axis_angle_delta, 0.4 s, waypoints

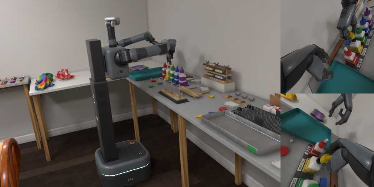R 619 146 169, 1 0 -100, 26 97 1, 28, tips 17 24 124, 25 68 125, 6 68 124, -13 42 56. L 605 352 235, 0 0 -100, -86 50 -1, 44, tips 17 -17 123, 26 -77 125, 6 -77 124, -13 -40 67. Base. Camera -482 -2172 669, 30 91 -29, 93 -34 -10

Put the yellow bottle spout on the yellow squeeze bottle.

right position: -1.0 0.2 -1.2; rotation: -0.19 0.00 -0.98 0.8; gripper: 1.4; thumb: 0.1 1.7 -0.4; index: -0.1 -0.9 -0.2; middle: 0.0 -0.8 -0.2; ring: 0.0 0.0 0.0
left position: 0.0 0.0 0.1; thumb: 0.0 0.0 0.0; index: 0.0 0.0 0.0; middle: 0.0 0.1 0.0; ring: 0.0 0.0 0.0
base: 0.0 0.0 0.0
